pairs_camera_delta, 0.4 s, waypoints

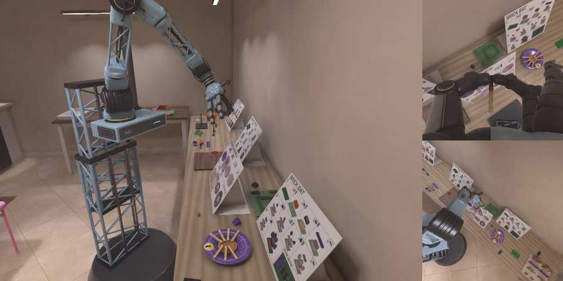R 87 -133 1275, 50 87 0, -53 30 -79, 2, tips 0 -16 158, 30 110 168, 0 9 160, -30 110 168. Base. Camera 792, -2 -94 -34

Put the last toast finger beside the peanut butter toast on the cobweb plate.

position x=+11 y=+95 z=-123 rotation rx=-1.2 ry=+5.2 rz=+1.3 grip=-2 thumb thumb_x=+0 thumb_y=+1 thumb_z=-1 index index_x=+0 index_y=+0 index_z=+0 middle middle_x=+0 middle_y=-2 middle_z=-2 ring ring_x=+0 ring_y=+1 ring_z=+0 | base forward=+0 left=+0 turn_left=+0.0
